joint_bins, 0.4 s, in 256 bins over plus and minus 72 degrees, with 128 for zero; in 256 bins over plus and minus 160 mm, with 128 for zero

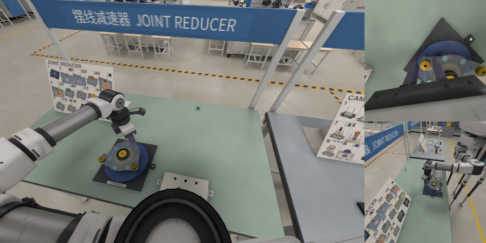R joints -80 100 96 116 84 80 -156, 648 169 883, 0 0 -100, -86 -51 0, 35. Torso joints 626. Base. Head -9 49. Camera 247 -12 1415, 65 -10 -75, -15 -99 0

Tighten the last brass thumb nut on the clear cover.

128 128 128 128 128 128 127 1 128 128 128 128 128 128
